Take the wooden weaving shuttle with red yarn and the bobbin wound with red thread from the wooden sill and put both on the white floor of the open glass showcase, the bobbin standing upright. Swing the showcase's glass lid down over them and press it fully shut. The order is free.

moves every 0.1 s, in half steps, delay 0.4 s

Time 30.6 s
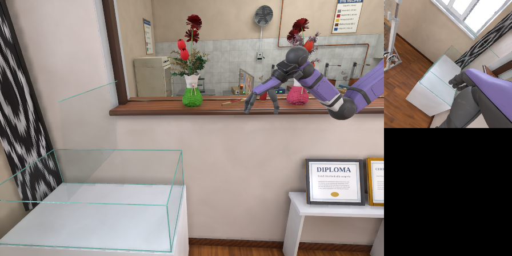C521 R568561451500600500400500509093t515490622i521603619m504605623r487605619l472601598e656563462

hold
Rm500499500
Ri498500500m500485501r500493502l500498501
Ri496500500m500461494r500464501l501481507
Ri495500500m501442477r501442485l504457503
Rm502449466r503439464l509440482
Rm502470470r504461462l509452467
Rr503484472l507474470
Rm501497493l503492484
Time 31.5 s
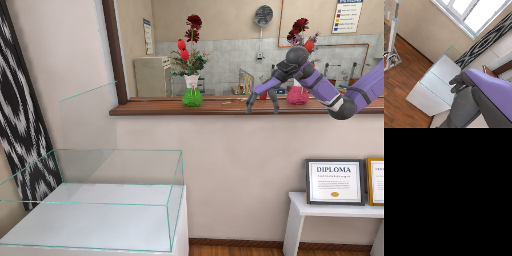C521 R568561451500600500400500509080t515490622i518603619m504566617r487571620l473582605e656563462

Rm500499498l502498495
Rr500499498l501500498 B505500500
Rr500500498 B518500500
Rr500500498 B533501499
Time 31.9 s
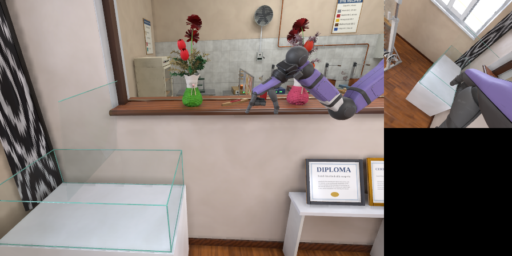C521 R568561451500600500400500510065t515490622i516603619m506537588r491532581l481533573e656563462

B542501499
B539500499
B527500500
hold
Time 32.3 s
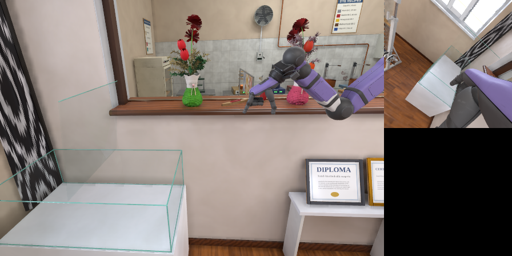C521 R561561452500600500400500510065t515490622i516603619m506536587r491532579l482533571e649563462

hold
hold
hold
hold
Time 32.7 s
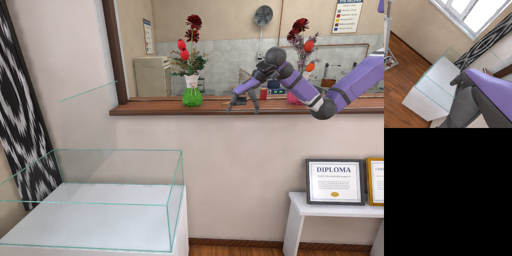C521 R548561453500600500400500510065t515490622i516603619m506536587r491532578l482533571e637563464

hold
hold
R498500500
R491500506498500500500
R481498516
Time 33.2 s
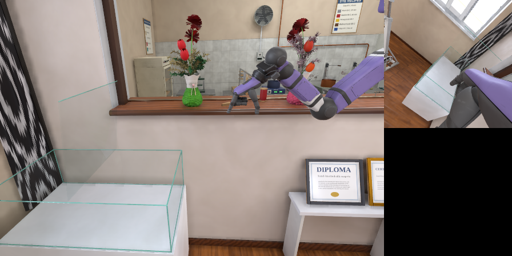C521 R549561453500600500400500510065t515490622i516603619m506536587r491532578l482533571e638563463

R471496528496500503500
R458496538495500505500
R449498554495502505500
R440496572496504509500
R438496591498508511500
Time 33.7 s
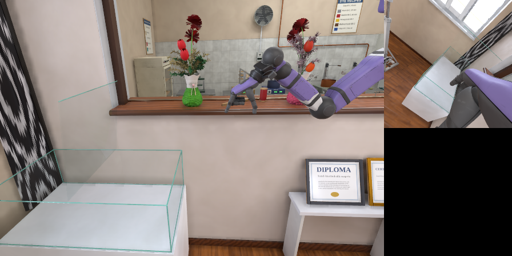C521 R545560456499600498400500510065t515490622i516603619m506536587r491532578l482533571e636562465

R438498612502512512500
R440500635506516511500e480468543
R450504658512520510500
R466508677518524509500
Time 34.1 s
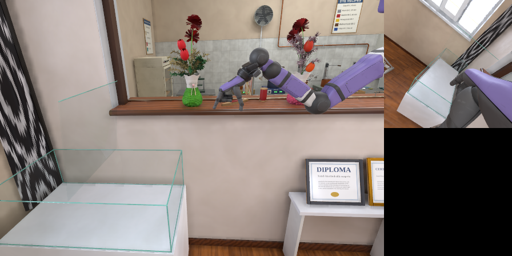C521 R533560470494600494401495513065t515490622i516603619m506536587r491532578l482533571e632557470

R486514694523528504500
R509516700526532499500
R535516695529532492500
R560518688532534486500
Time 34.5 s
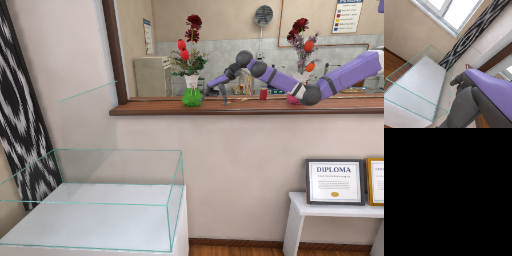C521 R521561503487599503404487526065t515490622i516603619m506536587r491532578l482533571e627549479

R580516674531534480500
R594514655528532474500
R601512636525530471500
R600508611523526469500
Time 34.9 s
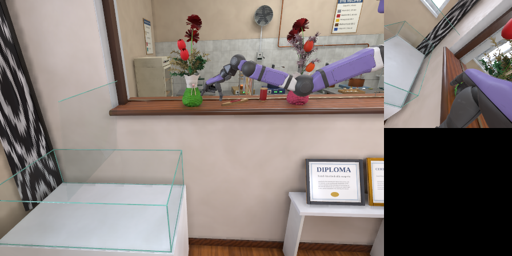C521 R528564546496597525412484545065t515490622i516603619m506536587r491532578l482533571e625541490

R596504588517522472500
R583500564514520475500
R563500545510516480500
R539498525506510487500
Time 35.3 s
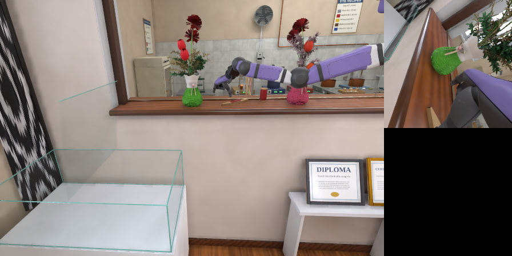C521 R550566576522589541421492561065t515490622i516603619m506536587r491532578l482533571e624533499

R521500512
hold
hold
hold
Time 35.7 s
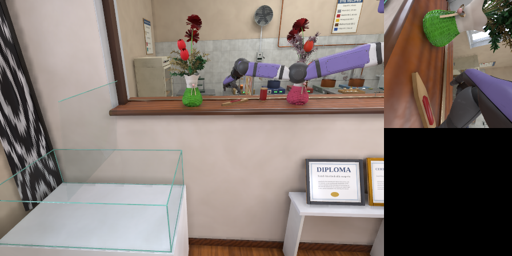C521 R565566587539581543428498569065t515490622i516603619m506536587r491532578l482533571e624529502

R503508506t500509500i499493502
R508520511t500512500i499489503
R516536521500502498500t500512500i499490503
R522548528t500511500i500490502
R520554529502502500500t500504500i500497501
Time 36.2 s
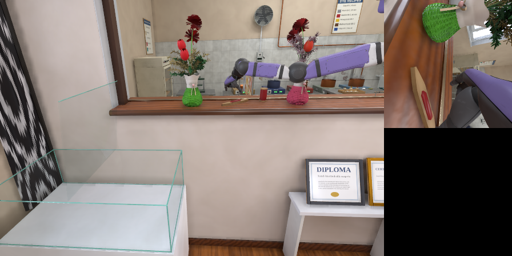C521 R566567588539581543428498569062t515492622i516602619m506536587r491532578l482533571e625530503

R518558521t501516499i501485501m500499497r500499497l501499498
R508550513t500501500i500497501m500500499r500500499l501500500
R503540506t499500500i500498500m500500501
R500526500t499497500m500501502r500500501
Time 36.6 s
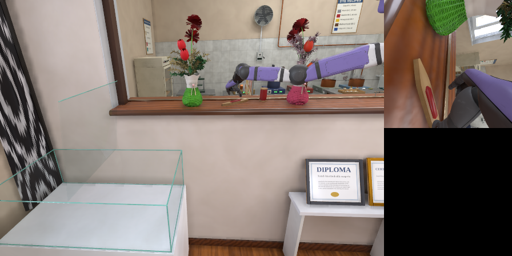C521 R570576593541581543429499570042t515506622i515590622m506536587r491532578l482533571e628534505

R500514500l500500501
R500506502t500501500
hold
hold
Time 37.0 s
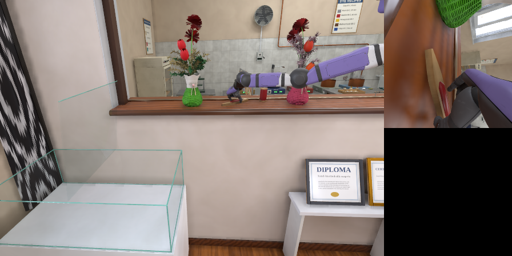C521 R571585595541580543429498570037t515509622i515585623m506536587r492532578l482532570e630537506

hold
Rt500507500i499487501
Rt500511500i499483501
Ri500486500
Rt500506500
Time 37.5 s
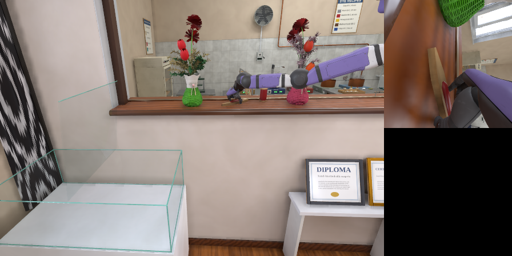C521 R571586595541580543429498570036t515510622i515585622m506537587r492531578l482532571e630538506

Rt500503500i501494500
Rt500504500
Rt500506500i500498500
Rt500503499i500495500m500500499r500500499l501500500
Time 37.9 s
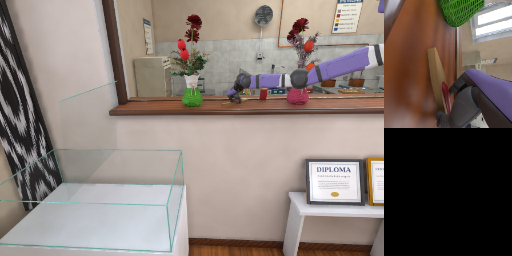C521 R571586595541580543429498570018t515520622i515570623m506537587r492531578l482532571e630538506

Rt501508497i501489498m500498496r500499496l501500497
Rt502513496i502483497m500498496l502499496
Rt502515496m500498496r500499496
Rt502518496i502485497m500498496r500499496l502499496
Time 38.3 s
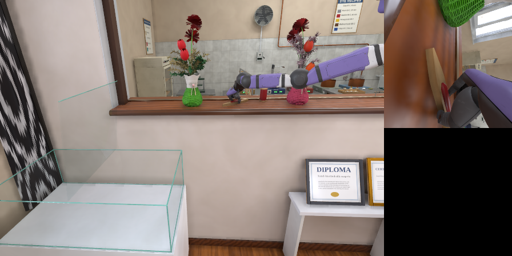C521 R571586595541580543429498570015t514522623i515567623m506537587r492531578l482532571e630538506

Rm500498496r500499496l501499496
Rt502518496m501499496r500499496l501499496
Rm501499496r500499496l501499496
R500496500m500499496r500499496l501500497
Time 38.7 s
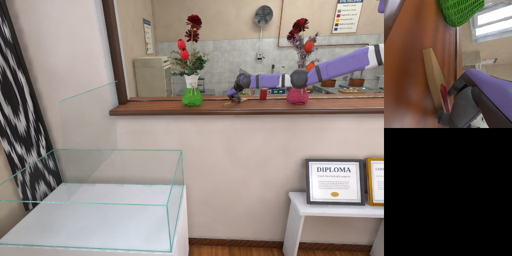C521 R571586595541580543429498570013t514521622i516563622m506534582r492530574l483531566e630538506

R500486498m500499496r500499496l501500497
R499468494m500499496r500499496
R498450488500496500500
R497446472502488498500t503518495m500500497r500500496l500501499
R496454448504480497500
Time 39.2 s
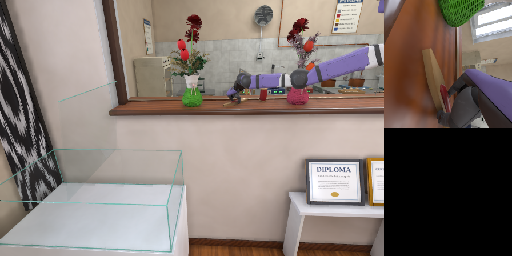C521 R571585595541580543429498570012t514521622i516563622m507532576r492529569l484530560e630538506

R500472425506474499500
R506488411508468499500i502488497m500501497r499500497l500501499
R510500400508464499500
R513504396508464500500
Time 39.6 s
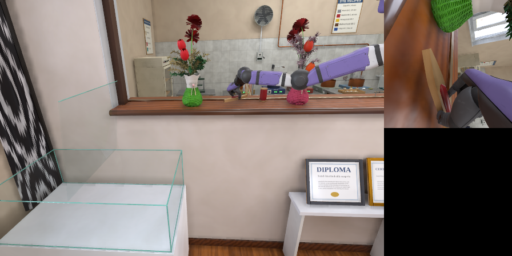C521 R571575590538580546425498566012t515521622i516563622m507532573r492528566l483530558e631543502

R516506393510466500500
R520508390511466502500
R522510390509466502500
R527512393507468503500
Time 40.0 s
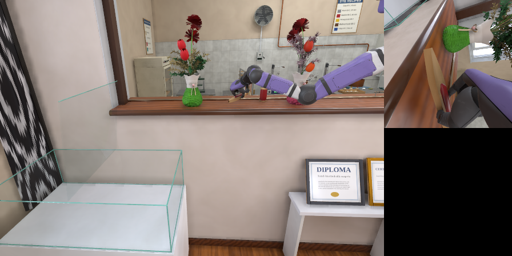C521 R572573571525577559411495545012t515522622i516564622m507533570r492528564l483531556e640562490

R527514393506470501500
R529520395506472501500
R531524396504474501500
R534528400502474500500
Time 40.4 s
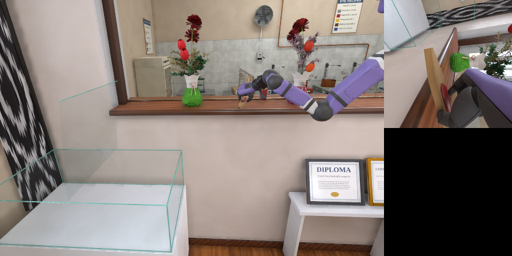C521 R576574548507573568402491520012t515522622i516564622m507533570r492528564l483531556e654576477

R536530402500474498500
R539534403499476496500
R541536405499476496500
R541538407499478496500
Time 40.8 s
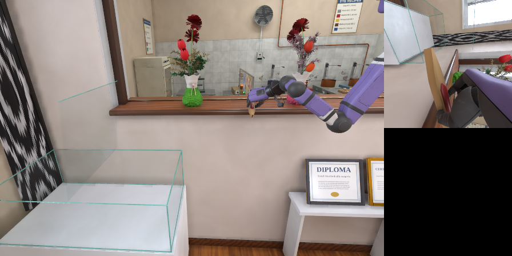C521 R582578525491570571401489499012t515522622i516564622m507533570r492528564l483531556e670585468

R544538408497478494500
R544538408497478494500
R546540410499476494500
R548540410499476494500
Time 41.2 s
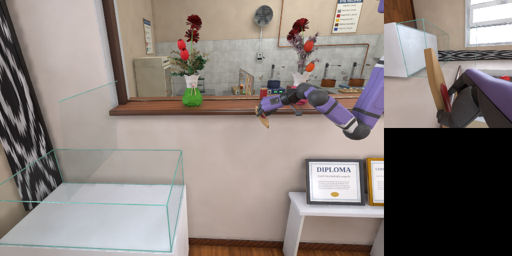C521 R591585504480570569402492480012t515522622i516564622m507533570r492528564l483531556e687590464

R548538410499476494500
R550536411497476496500
R553536413497474494500
R555536412499472494500
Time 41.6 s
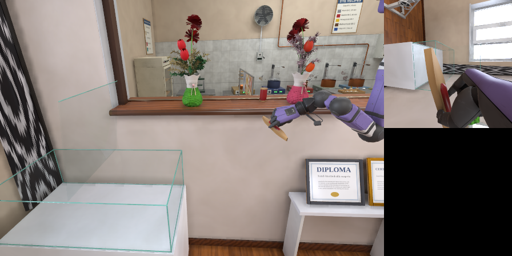C521 R600594484472571564407495464012t515522622i516564622m507533570r492528564l483531556e703592466

R556534410497472496500
R561532413497472494500
R561530415497470494500
R563528415495468495500
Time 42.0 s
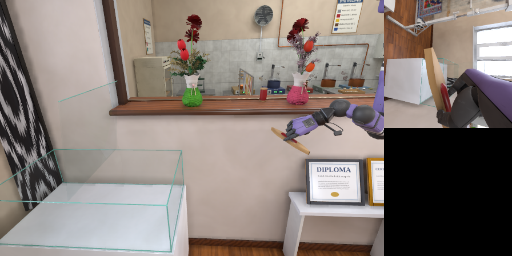C521 R611602465463573557415498447012t515522622i516564622m507533570r492528564l483531556e716591474

R568526418495468495500
R568520418493468495500
R569518422493468493500
R568516428495468493500
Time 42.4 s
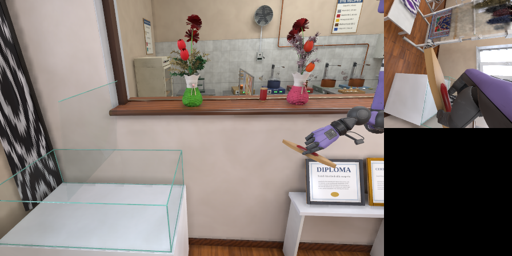C521 R624608446454575547429500430012t515522622i516564622m507533570r492528564l483531556e719588488

R558512438495472495500
R541506458495480495500
R522502477497488496500
hold
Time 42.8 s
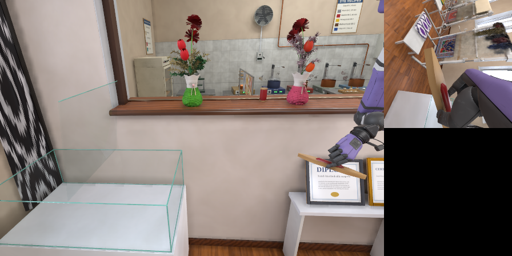C521 R639613428447579532447499415012t515522622i516564622m507533570r492528564l483531556e711586498

R502500498
hold
hold
R500504500t502518495i502485496r500501499
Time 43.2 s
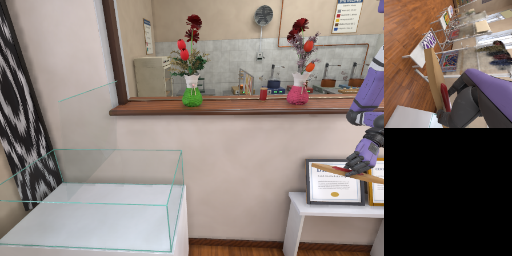C521 R646614421445580523459499409012t515522622i516564622m507533570r492528564l483531556e708585500

R500516500e500514500
R500532500e500532500
R500546500t501517496e500540502
R500550500e503540506
R500546500e501540504
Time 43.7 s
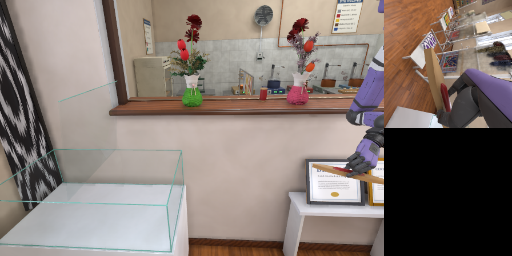C521 R646615420445581523459498409012t515522622i516564622m507533570r492529564l483531556e708586501

R500542500e500540502
R500540500e500540500
R500536500e500542498
R500526500e499544492
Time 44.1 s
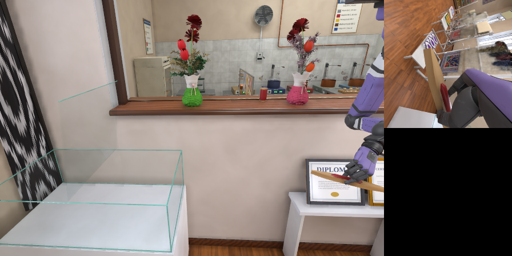C521 R646625420445581523459499409012t515522622i516564622m507533570r492529564l483531556e708595501

R500512500e499528492
hold
hold
R500502500
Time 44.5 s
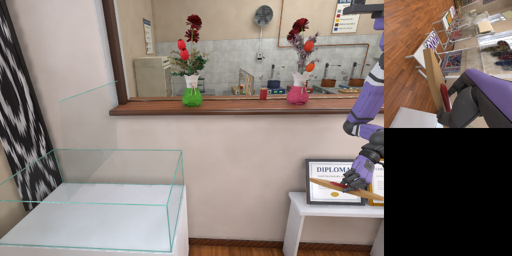C521 R646634420445580523459499409012t515522622i516564622m507533570r492529564l483531556e708604501

hold
hold
B502500500
B506500500
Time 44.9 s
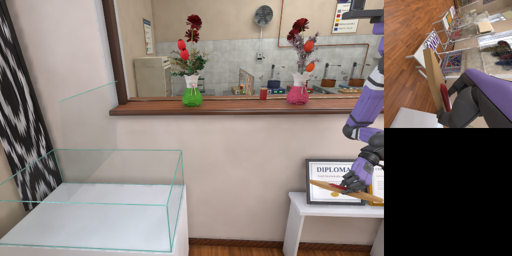C521 R646634420445581523459498409012t515522622i516564622m507533570r492529564l483531556e708605500

B512500500
B517500500
B522501500
B527501500
B532500499
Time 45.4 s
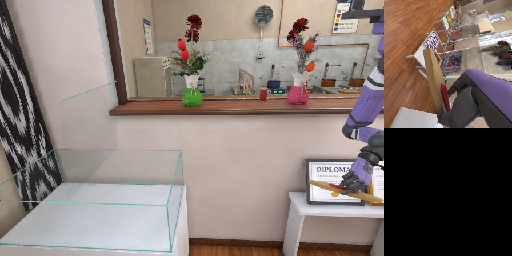C521 R645634420445581523459499409012t515522622i516564622m507533570r492529564l483531556e706605501

B536500499
B540501500
B544501500
B548501499
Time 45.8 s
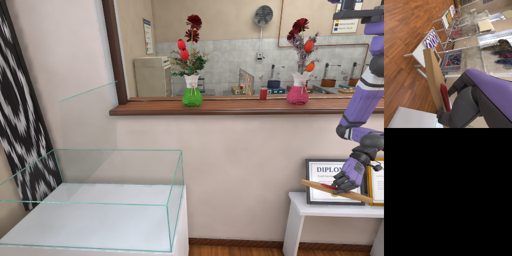C521 R634634421445580523459498409012t515522622i516564622m507533570r492529564l483531556e694605502

B551501499
B555501500
B558501500
B562501499
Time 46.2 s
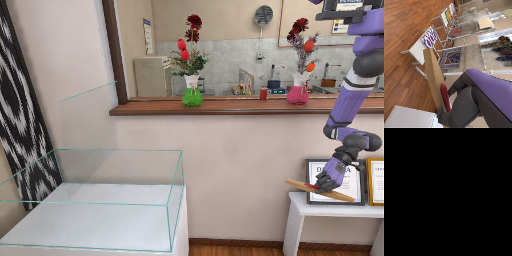C521 R616634423445580523459499409012t515522622i516564622m507533570r492529564l483531556e676605503

B564501499
B567501499
B569501500
B570502500
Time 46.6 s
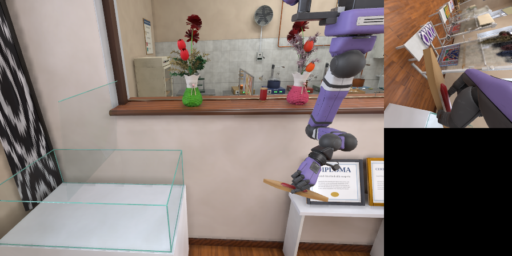C521 R592634425445580523459498409012t515522622i516564622m507533570r492529564l483531556e650605505

B572502499
B573501499
B574501499
B574502499
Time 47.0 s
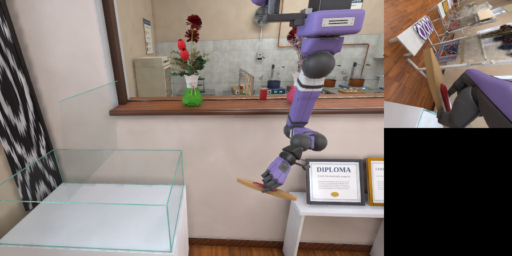C521 R562634427445580524458498409012t515522622i516564622m507533570r492529564l483531556e621605507

B575502499
B575502500
B574502500
B573501499
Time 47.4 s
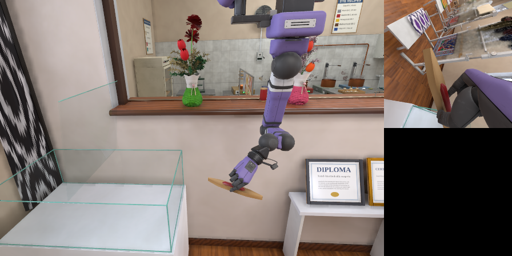C521 R530635430446580524458498409012t515522622i516564622m507533570r492529564l483531556e589605510

B572501499
B571502499
B569502499
B567502499
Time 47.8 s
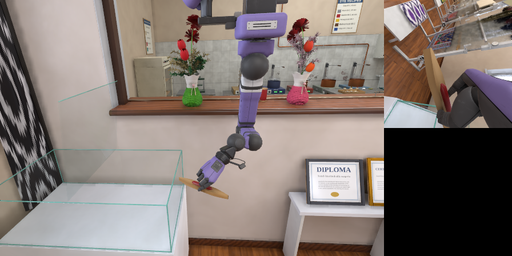C521 R498634432446580524458498409012t515522622i516564622m507533570r492529564l483531556e556605513

B565502500
B562502500
B559502499
B555501499
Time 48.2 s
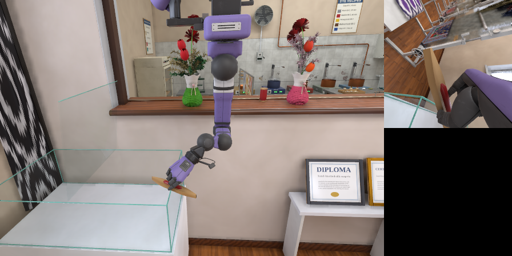C521 R467634435446580524458498409012t515522622i516564622m507533570r492529564l483531556e526605515

B552501500
B549502500
B545502499
B540501499
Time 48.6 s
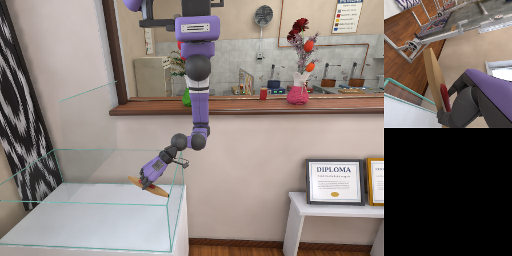C521 R440634437446580524458498409012t515522622i516564622m507533570r492529564l483531556e500605517

Rt502518495i502486497 B536501500
B532501500
B528501500
B523501500
